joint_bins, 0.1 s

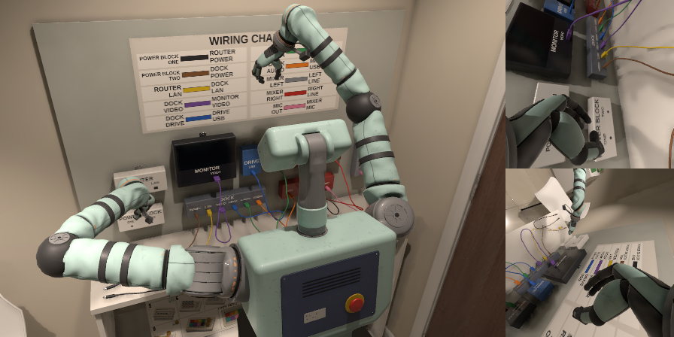R joints 141 42 -63 48 143 -121 2, 524 -80 620, 45 -30 -84, 28 94 -19, 31, tips 13 17 105, 17 61 105, 4 61 105. L joints 63 93 -52 115 82 -54 14, 546 349 202, 32 35 -88, -74 67 -1, 8, tips 15 -25 90, 15 -54 92, 5 -37 62. Torso joints 206. Base. Camera -510 346 921, 82 -30 -48, -34 -94 1

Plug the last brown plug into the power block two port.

128 128 128 128 128 128 128 97 128 128 128 128 128 128 128 128 128 122 129 126 123 121 131 138 27 128 128 128 128 128 128 128 128 128 128 128 128 128
